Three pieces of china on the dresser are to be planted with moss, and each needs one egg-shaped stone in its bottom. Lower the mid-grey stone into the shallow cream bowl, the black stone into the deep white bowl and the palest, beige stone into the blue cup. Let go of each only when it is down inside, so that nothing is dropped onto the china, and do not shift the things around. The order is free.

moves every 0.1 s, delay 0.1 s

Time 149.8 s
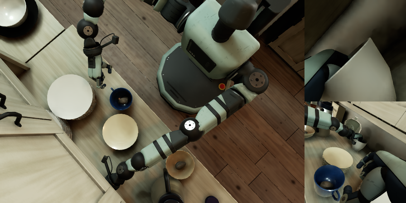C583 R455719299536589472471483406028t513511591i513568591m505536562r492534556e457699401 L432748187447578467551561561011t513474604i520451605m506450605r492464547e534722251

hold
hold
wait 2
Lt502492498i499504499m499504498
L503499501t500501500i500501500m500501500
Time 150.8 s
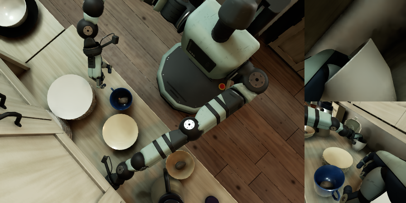C583 R455719299536589472471483406028t513511591i513568591m505536562r492534556e457699401 L432748187447578467551561561013t513476604i521451605m506449605r492464547e533722252

Lt500502500i500498500m500498500
Lt500502500
Lt500504500i500498500m500498500
hold
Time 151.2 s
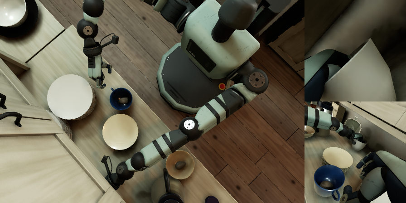C583 R455719299536589472471483406028t513511591i513568591m505536562r492534556e457699401 L432748187447578467551561561017t513477604i521448605m506447605r492464547e533722252

Lt500504500i500496500m500496500r500500501
Lt500503501i500495500r500501504
Lt500504501i500495500m500496500r500501504
Lt500504501r500501504
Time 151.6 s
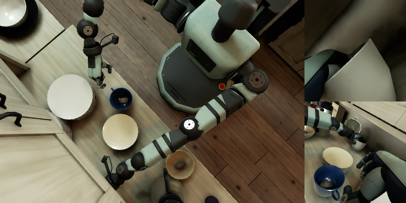C583 R455719299536589472471483406028t513511591i513568591m505536562r492534556e457699401 L432748187447578467551561561025t513481604i521444605m506444605r492464548e533722252

Lt500504500i499497500m500497500r500501504
Lr500501504
Lr500501503
Li500499500
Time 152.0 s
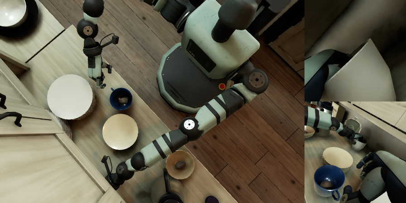C583 R455719299536589472471483406028t513511591i513568591m505536562r492534556e457699401 L432748187447578467551561561033t512486605i520440605m506440605r492466554e533722252

hold
Lt500499500
hold
hold
Lt500499500
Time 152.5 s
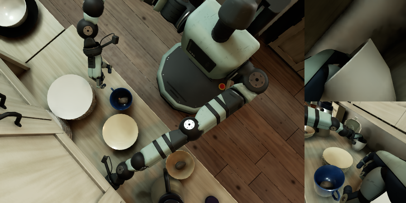C583 R455719299536589472471483406028t513511591i513568591m505536562r492534556e457699401 L432748187447578467551561561034t512485605i520439605m506440605r492466555e533722252

L503498501t501499500
L503494501t501498500
L503490502
L504486503499500500500
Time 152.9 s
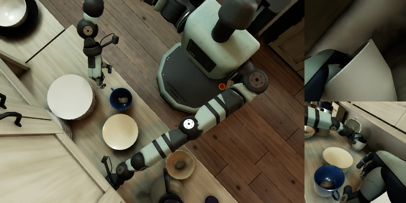C583 R455719299536589472471483406028t513511591i513568591m505536562r492534556e457699401 L432746187447578467551561561032t513484605i520439605m506440605r492466555e533721252

L506483503t500499500
L507479504499499501500
L508475506498499502500t499499500
L510473509498499503500
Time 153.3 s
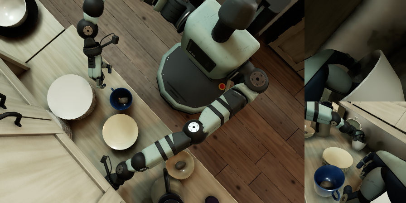C583 R455719299536589472471483406028t513511591i513568591m505536562r492534556e457699401 L433740188447577465550562560031t513483605i520439605m506440605r492466555e537715248

L513473512498499504500
L517475514500499507500e526484480
L520479516503498510500
L522487518508498509500
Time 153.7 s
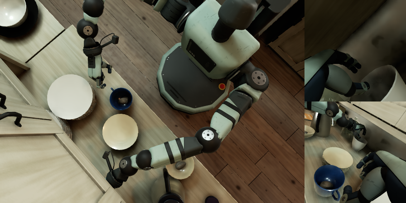C583 R455719299536589472471483406028t513511591i513568591m505536562r492534556e457699401 L439727193441571462543567560031t512482605i520439605m506440605r492466555e551705238

L525493521512499507500
L528499523515499503500
L530500525518500499500
L529500525519500496500
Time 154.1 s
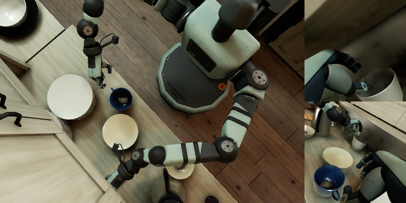C583 R455719299536589472471483406028t513511591i513568591m505536562r492534556e457699401 L448725201436571472536561571031t512482605i520439605m506440605r492466555e560702233

L528498524518500495500
L525496522518501494500
L524494520518501493500
L522490518518501492500
